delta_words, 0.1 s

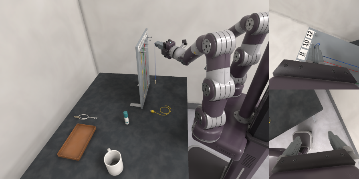R 465 601 1014, -28 95 16, 53 1 85, 94. L 106 395 963, -59 -7 80, 9 99 15, 3. Base. Camera 789, -5 60 80, 100 9 0

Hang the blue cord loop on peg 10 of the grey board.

R right 0 L left 4 up 10 away 5 open 2 B500500500
